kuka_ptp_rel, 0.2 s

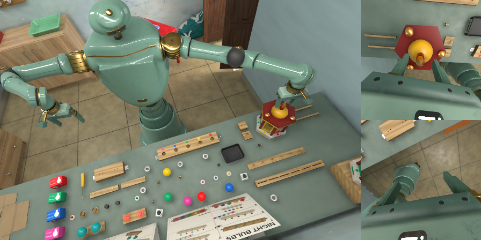R joints 132 76 -110 132 -113 117 -164, 337 -320 309, -1 1 -100, 0 -100 -1, 110. L joints 73 71 -38 35 104 -123 1, 378 743 234, 0 1 -100, 1 -100 -1, 59. Torso joints 337. Base. Camera 858 261 1042, -51 -4 -86, 11 99 -11

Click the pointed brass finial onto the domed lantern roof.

R: PTP_REL {A1 0.07, A2 0.27, A3 -0.04, A4 0.04, A5 -0.10, A6 0.10, A7 -0.25}
L: PTP_REL {A1 0.81, A2 0.44, A3 0.13, A4 0.89, A5 0.66, A6 -1.82, A7 1.36}
